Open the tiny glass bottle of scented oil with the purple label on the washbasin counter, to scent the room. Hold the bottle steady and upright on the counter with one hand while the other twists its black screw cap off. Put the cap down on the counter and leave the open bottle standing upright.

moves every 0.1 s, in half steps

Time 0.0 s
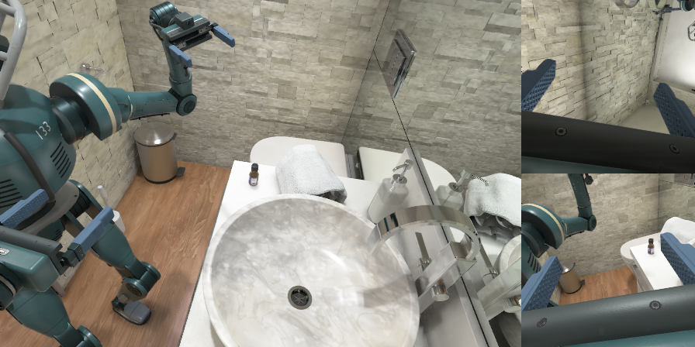C543 R436597329528507596596495473110e380657273 L478573425565508424575479562110e444642486

R500500500500500500460 L500500500500500500460
R507508510500502500460 L503506499505504494460
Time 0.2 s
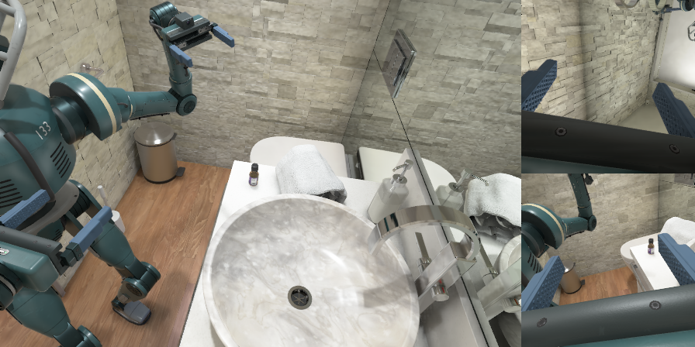C543 R436597329528507596596495472100e380657273 L478573425565508424575479562103e444642486

R517520521499504502460 L507514499515510483460
R531536539496508503468 L516526499527518471460
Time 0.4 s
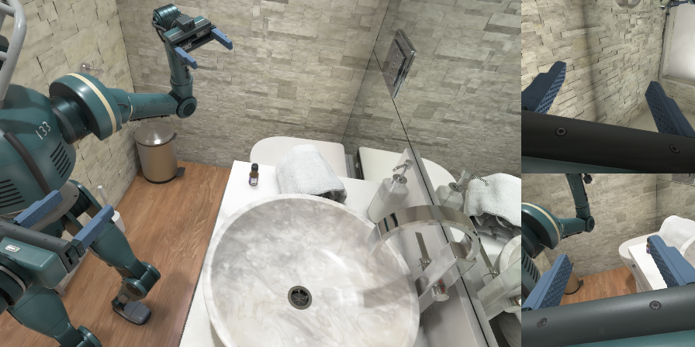C543 R438599332530508595595495471082e380658274 L479575425562508422576469557085e444643485

R540550552496512505500 L523540498537528460500
R548560562496514505500 L528550497541534451500
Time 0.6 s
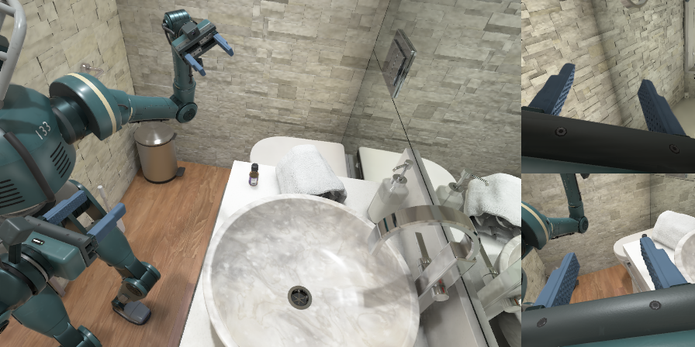C543 R443605338534510594594496466064e380660275 L482580425554510416575450542067e444647483

R553564567496516505500 L530558497544538448500
R554566569496516505500 L532564497546540444500
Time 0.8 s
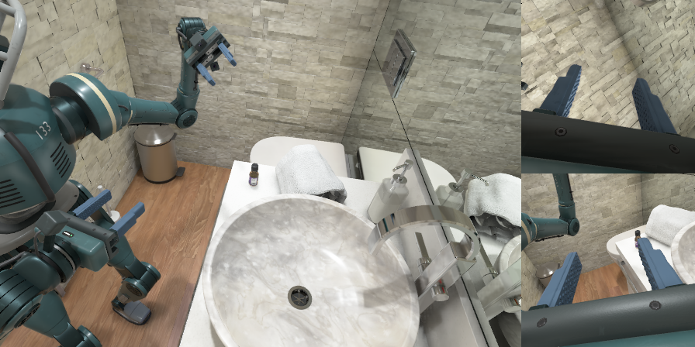C543 R447610344538511592593497462064e381663278 L484585424546513412571435527058e445651480

R550564568496516505500 L532564497546540444500
R552568568496516505500e513526539 L535568501548540445500
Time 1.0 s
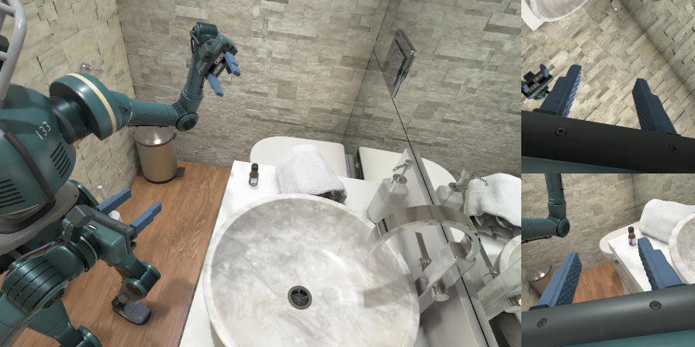C543 R454619353544514589590498456064e382665281 L488593424533522408554416500058e445652479

R554566565496516505500e515526543 L537570502548540445500
R554566565496516505500e515524544 L536572504550538446500
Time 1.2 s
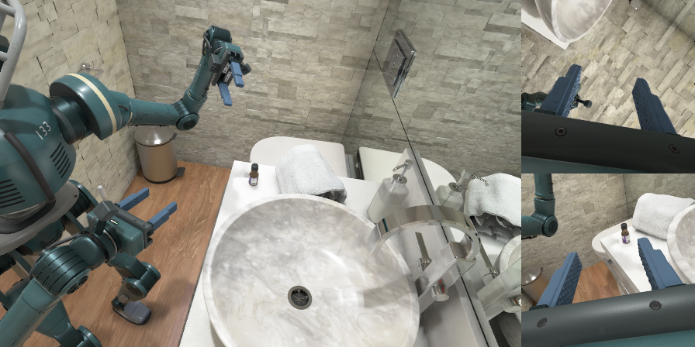C543 R460626360549516586587499451064e383668286 L492601424525531408535409479058e446652478

R554566565496516505500 L538574504551536447500e499476517
R553568567496516505500 L540578508556536447500e490464531
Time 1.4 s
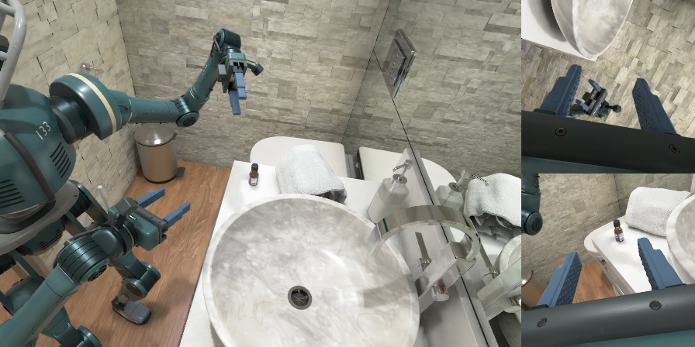C543 R466633367553518583584499446064e385670291 L496609425520544412513410458058e446649480

R554570565496518505500 L541582511557534449500e493460530
R552570564496518505500 L542584513561532455500e499460522
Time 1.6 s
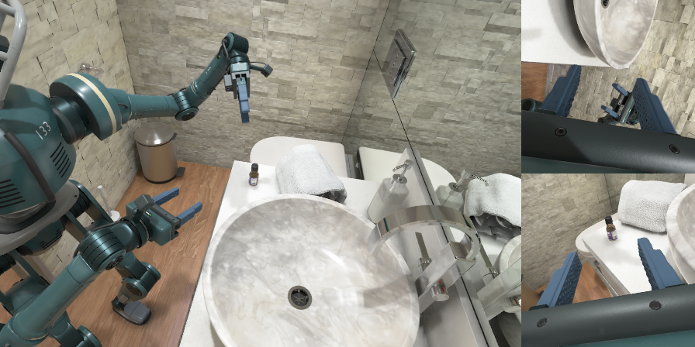C543 R470638372557519580582499442064e387672296 L500615426519554418497417444058e445645483

R552570564496516505500 L543586516565530460500
R554570563496516505500 L540586519570530469500
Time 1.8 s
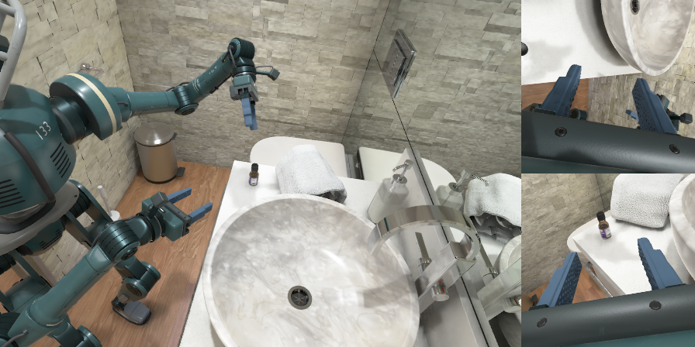C543 R477648380562522576577500437064e388674302 L505627428519573435474439425058e446641485

R553572562496518505500 L535590523574528479500
R549568556496516503500 L529586527570524491500e516444503
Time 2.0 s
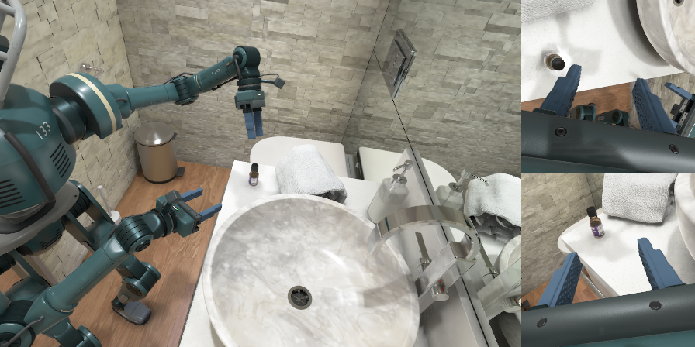C543 R482655387566524571573500432064e389676310 L509637431518587455463464414058e446633488

R543562549496514503500 L521578525563520503500e533482476
R540556543498512504500 L515570520555518510500e541496464
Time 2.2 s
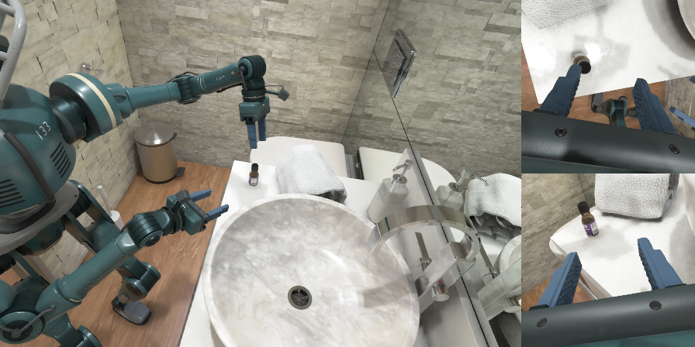C543 R487661392569525568570500429064e390677316 L511644433514595473457481411058e449631485

R535554538 L508566515550516517500e540498461
R530550534 L503558512542512520500e534498465
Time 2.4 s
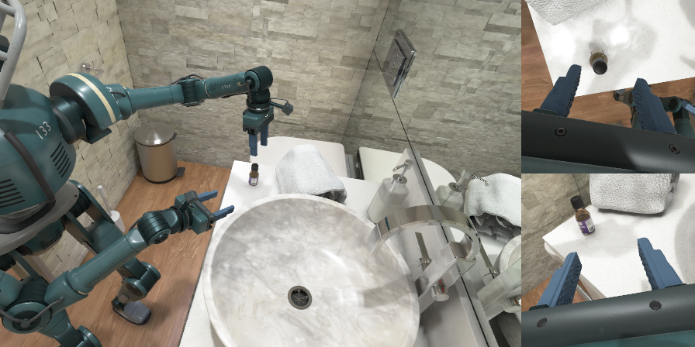C543 R490667396570526567569500428064e391677321 L511651435507599490453494412058e453630482

R523542526 L499548506528506515500e522498477
R516532518 L498534504515502509500e508494493
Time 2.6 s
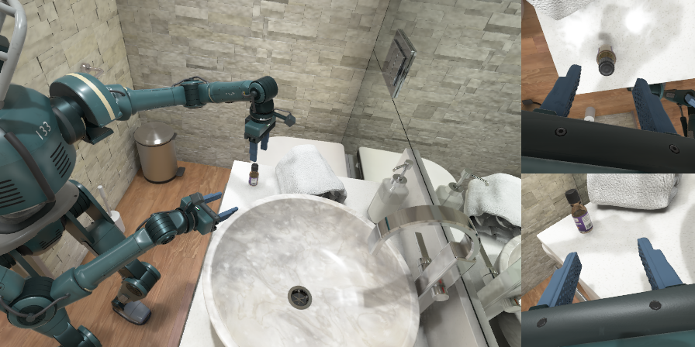C543 R493671399570526567569500428064e392677324 L511656435501600499452500412058e456630479

R507516508 L498518504506500505500
hold
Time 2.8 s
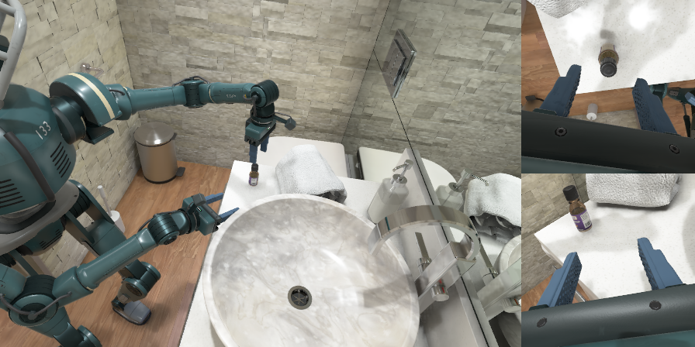C543 R493673399570526567569500428064e392676324 L511657436500600500452500412058e456630478

hold
hold
L493516501e489492515
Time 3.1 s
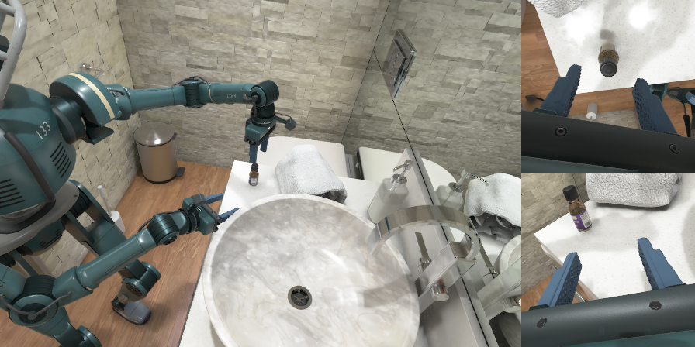C543 R493673399570526567569500428064e392676324 L511657436500600500452500412058e456630478

L488532503e484490521
L489544504e481492522
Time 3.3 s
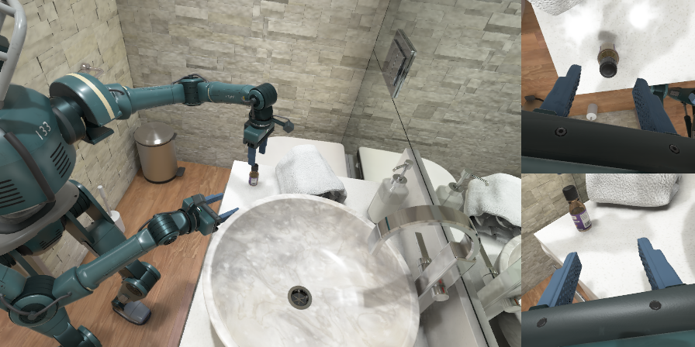C543 R493673399570526567569500428064e392677324 L510660436500600500452500412058e454628481

L496548500
L498542499
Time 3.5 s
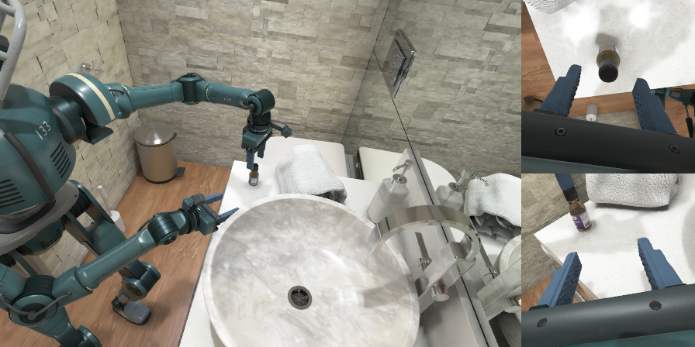C543 R493672399570526567569500428064e392676324 L509665436500600500452500412058e453628482

L500532500
L500516500
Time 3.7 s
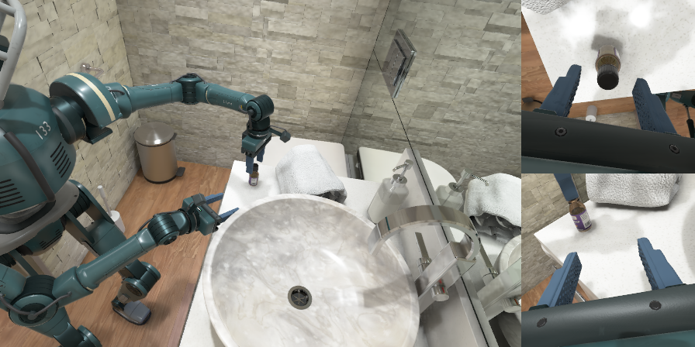C543 R493672399570526567569500428064e392676324 L509669436500600500452500412058e452629483

L500506500
hold
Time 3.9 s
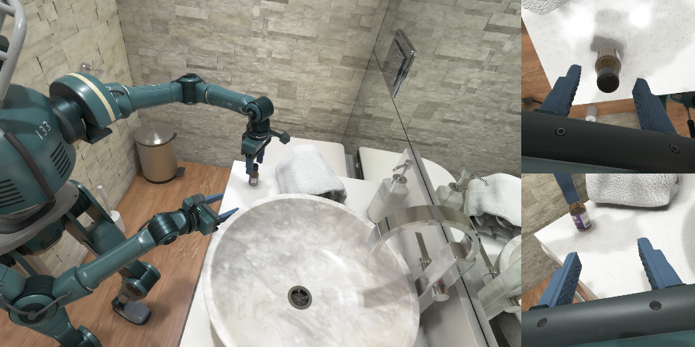C543 R493672399570526567569500428064e392676324 L509670436500600500452500412058e452629483

hold
L500500500500500500460
L500500500500500500460
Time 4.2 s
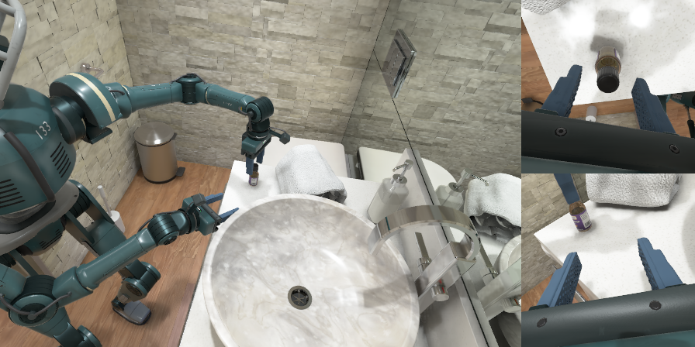C543 R493672399570526567569500428064e392676324 L509670436500600500452500412052e452629483

L500500500500500500460
L500500500500500500460
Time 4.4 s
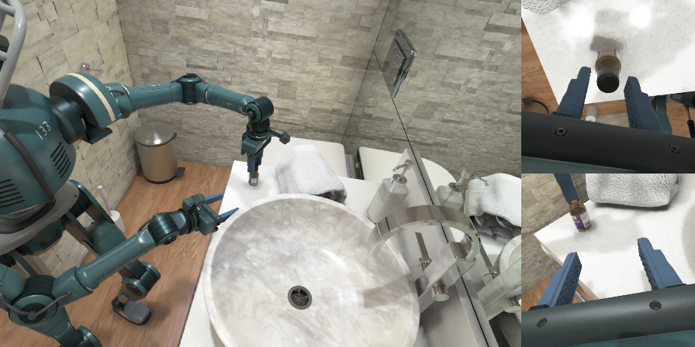C543 R493672399570526567569500428064e392676324 L509670436500600500452500412034e452629483

L500500500500500500461
hold
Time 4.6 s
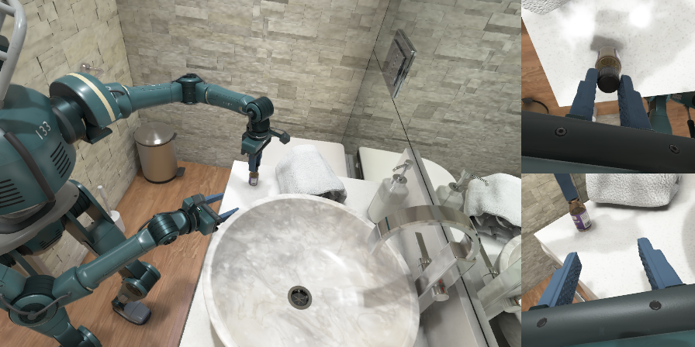C543 R493672399570526567569500428064e392676324 L509670436500600500452500412023e452629483

hold
hold
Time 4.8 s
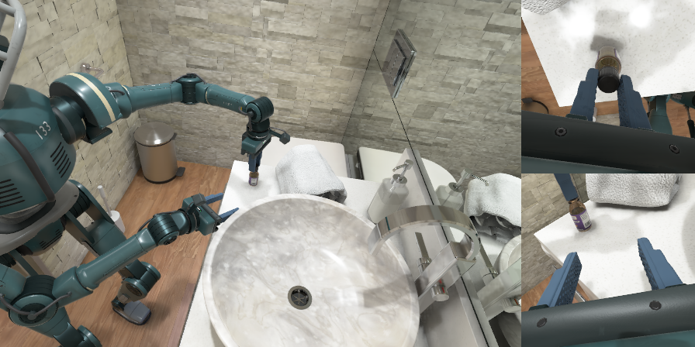C543 R493672399570526567569500428064e392676324 L509670436500600500452500412023e452629483

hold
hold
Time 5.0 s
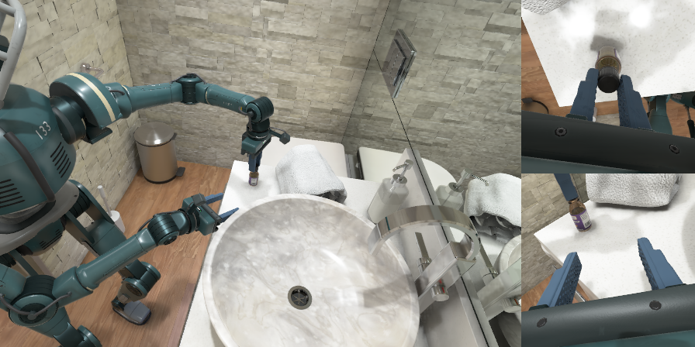C543 R493672399570526567569500428064e392676324 L509670436500600500452500412023e452629483

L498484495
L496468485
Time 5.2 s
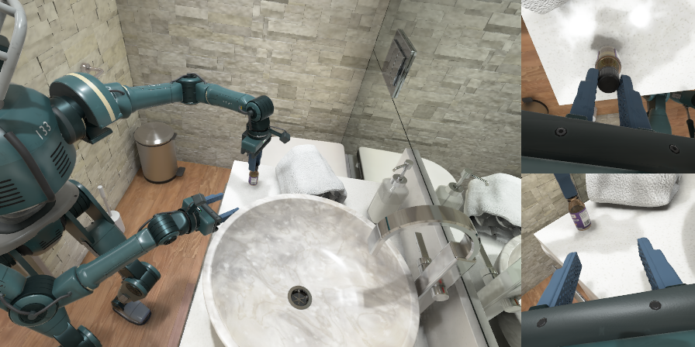C543 R493673399570526567569500428064e392676324 L509668436500600500452500412023e452629483

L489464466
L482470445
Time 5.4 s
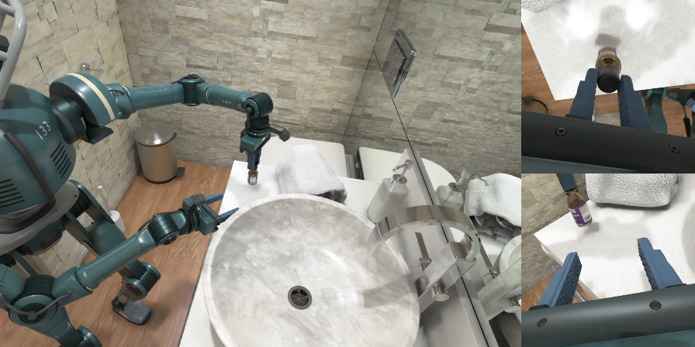C543 R493672399570526567569500428064e392676324 L508664431500600500452500412024e454629481

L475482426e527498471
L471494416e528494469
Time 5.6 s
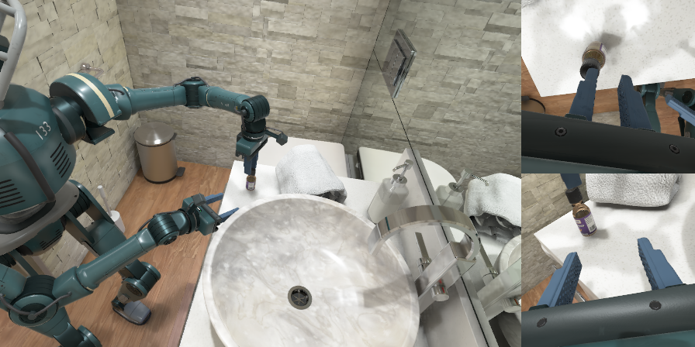C543 R493673399570526567569500428064e392677324 L505662423500600501452501412022e457629478

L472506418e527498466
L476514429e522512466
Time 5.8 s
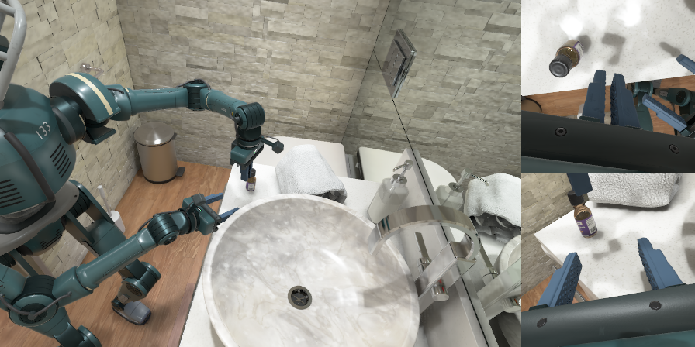C543 R493672399570526567569500428064e392676324 L502663415500600501452501412003e459629474

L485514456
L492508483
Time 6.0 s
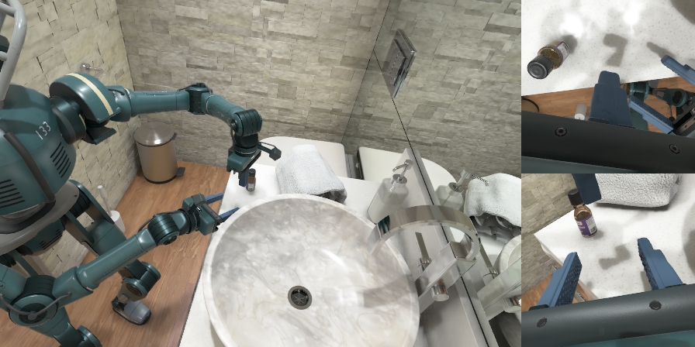C543 R493672399570526567569500428064e392676324 L501664411500600501452501412000e461631471

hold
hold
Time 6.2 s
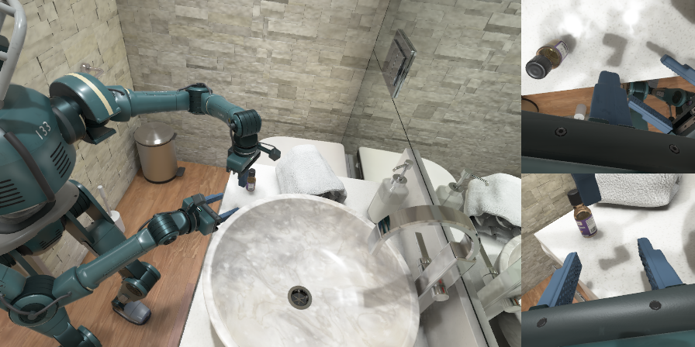C543 R493672399570526567569500428064e392676324 L500665411500600500452501412000e461631471

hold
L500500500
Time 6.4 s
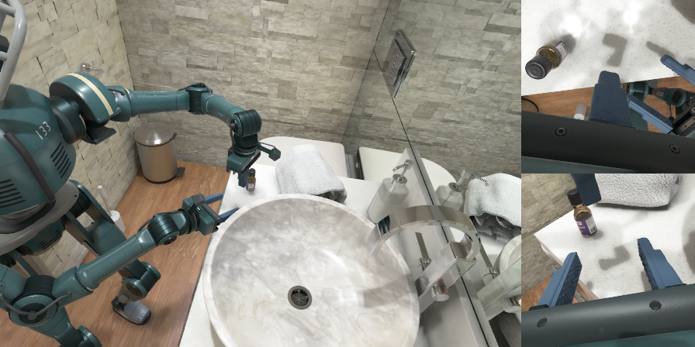C543 R493672399570526567569500428064e392676324 L500665411500600500452500412000e461631471

hold
L501500503500500500540
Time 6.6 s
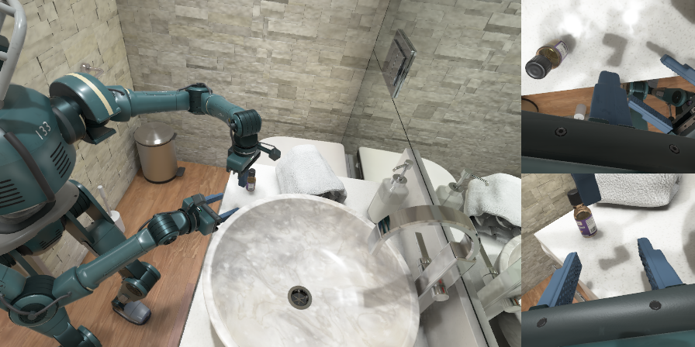C543 R493672399570526567569500428064e392676324 L500665411500600500452500412000e461631471

L505492513500500500540
L511484529500500500540e491476520
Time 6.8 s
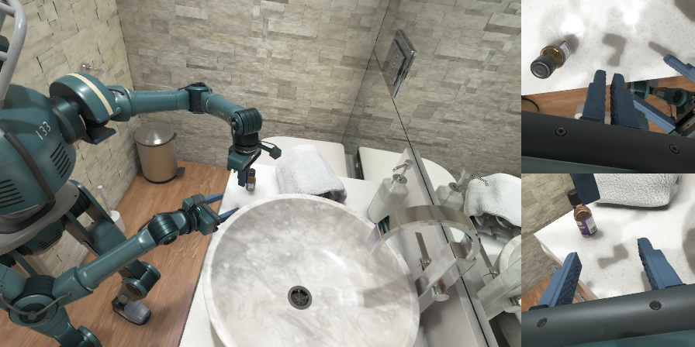C543 R493673399570526567569500428064e392676324 L501663413500600500452500412012e461630472

L517478548500500500540
L522478561500500500536
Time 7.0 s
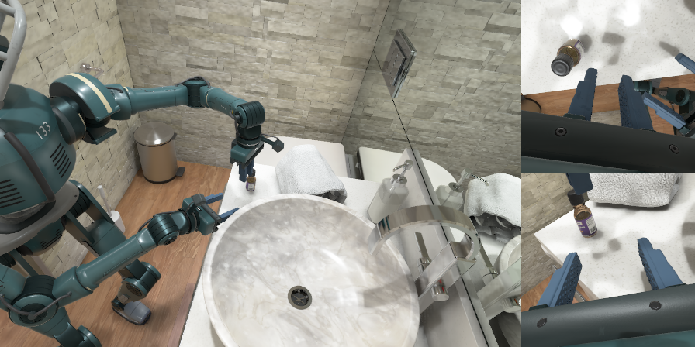C543 R493672399570526567569500428064e392677324 L503661418500600500452500412030e459627475

L525488569
L524502566
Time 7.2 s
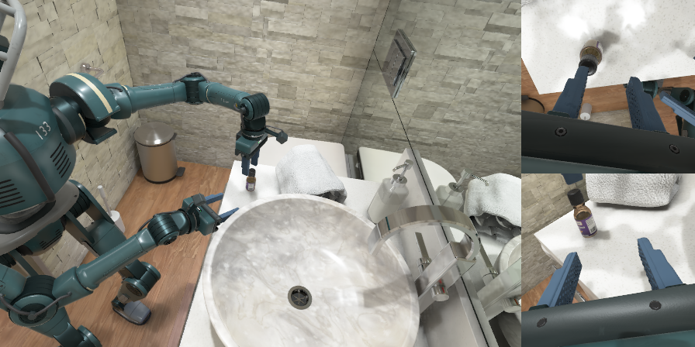C543 R493672399570526567569500428064e392677324 L506660426500600500452500412048e457625478

L515524544500502500500
L508542521
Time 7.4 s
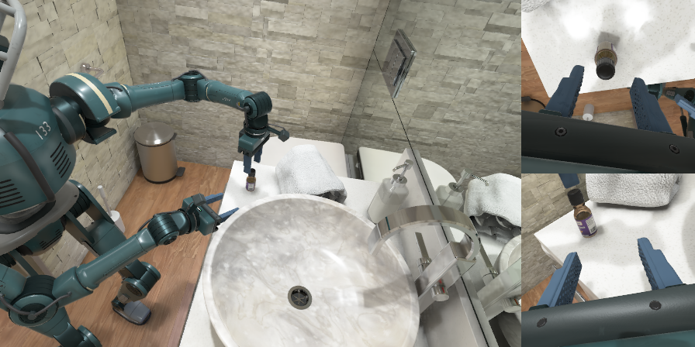C543 R493672399570526567569500428064e392677324 L507663430500600500451500413053e455625481

L502544505
L500534500
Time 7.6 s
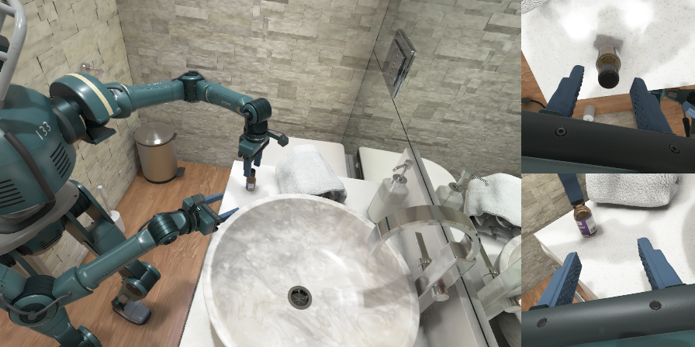C543 R493673399570526567569500428064e392677324 L507667430500600500451500413053e454626481

L499520497
hold
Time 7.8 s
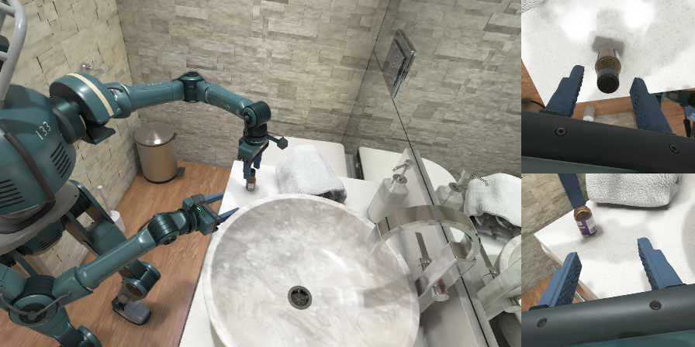C543 R493672399570526567569500428064e392677324 L507670430500600500451500413053e454626482

L500500500
hold
L500500500500500500460
L500500500500500500460
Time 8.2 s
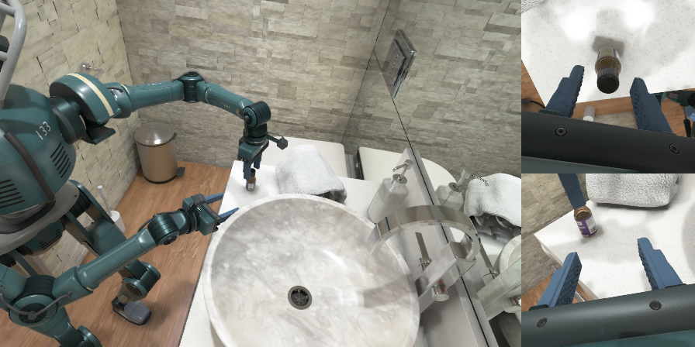C543 R493672399570526567569500428064e392677324 L507670430500600500451500413052e454626482

L499500502500500500460
L499500502500500500460
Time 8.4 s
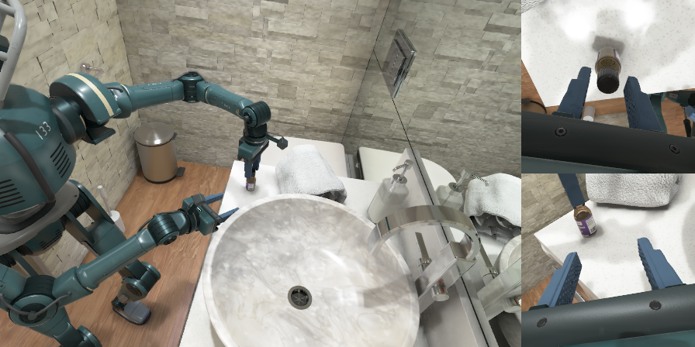C543 R493672399570526567569500428064e392677324 L507670430500600500451500413034e454626482

L500500500500500500466
hold
